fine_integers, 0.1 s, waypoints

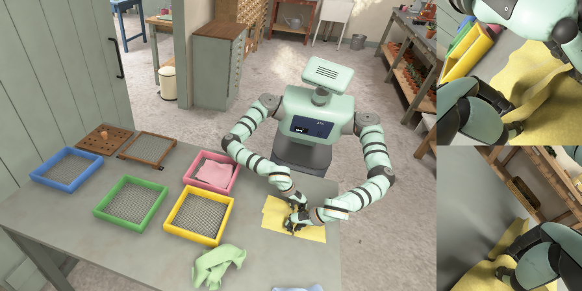R 555 -3 12, 0 0 -100, -6 100 0, 1, tips 13 33 103, 18 47 104, 4 47 104. L 653 2 12, 0 0 -100, -7 100 0, 1, tips 13 -33 103, 17 -45 104, 4 -47 104. Base. Camera 1279 -128 858, -74 -22 -63, -32 94 4
55499,-319,1166,-1006,31379,30,124,1282,3300,10254,1757,4674,10409,353,4693,10372,65287,232,1158,1077,-31378,-52,88,1293,-3281,10253,1704,-4534,10423,358,-4724,10422,0,0,0

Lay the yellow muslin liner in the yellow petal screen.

55519,-422,906,-1021,31390,42,0,1368,4092,9965,1732,4165,10245,316,4612,10381,65371,330,916,1269,-31356,8,0,1425,-4037,9982,1669,-4009,10234,367,-4480,10333,-45,-41,2
